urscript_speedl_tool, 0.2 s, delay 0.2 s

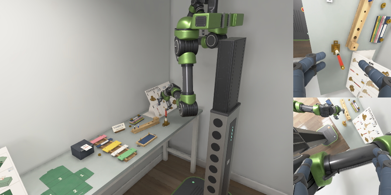R 399 94 1714, -12 99 0, -39 -5 92, 126, tips 0 -75 146, 12 74 147, -12 74 147. L 126 690 1632, -9 94 32, -74 -28 61, 70, tips 0 44 144, 12 -43 146, -12 -43 145. Base. Camera 1723, -1 35 94, 100 3 0

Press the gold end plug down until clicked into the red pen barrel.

speedl(in_tool([-0.001, 0.002, 0.000, 0.00, 0.00, 0.00]), a=5) # right
rq_move(0) # right
set_thumb([0.000, 0.000, 0.000]) # right
set_index([0.000, 0.000, 0.000]) # right
set_middle([0.000, 0.000, 0.000]) # right
speedl(in_tool([0.005, -0.001, -0.008, -0.03, -0.02, 0.00]), a=5) # left
rq_move(114) # left
set_thumb([0.000, 0.000, 0.000]) # left
set_index([0.000, 0.000, 0.000]) # left
set_middle([0.000, 0.000, 0.000]) # left
set_base([0.000, 0.000, 0.00])
